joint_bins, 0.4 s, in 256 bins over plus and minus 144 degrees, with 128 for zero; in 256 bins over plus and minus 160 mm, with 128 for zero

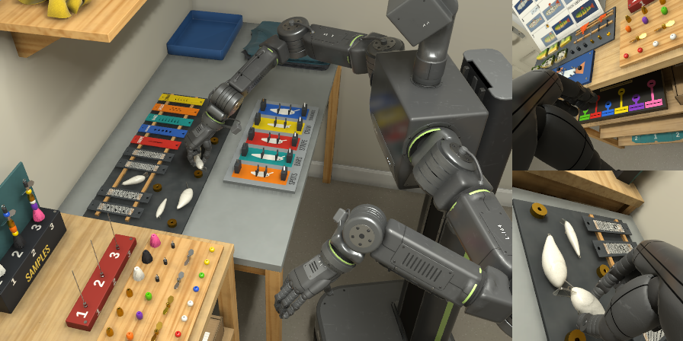R joints 76 55 -92 101 56 -45 39, 572 -212 912, 2 1 -100, 94 33 3, 8, tips 12 26 104, 13 54 105, 5 38 52, -8 34 48, -18 34 44. L joints 120 104 -104 136 -109 78 -138, 381 390 1072, 0 0 -100, -99 -17 0, 81, tips 13 10 103, 18 -89 104, 3 -90 105, -11 -90 102, -24 -88 86. Torso joints 740. Base. Camera 519 1006 1963, -7 -74 -67, -99 11 -2

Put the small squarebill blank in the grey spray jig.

128 135 127 133 149 131 94 0 128 128 128 128 128 128 128 128 128 127 129 127 128 129 127 128 128 128 128 128 128 128 255 128 128 128 128 128 128 128 128 128 128 128 128 128 128 128 128 128 128 128
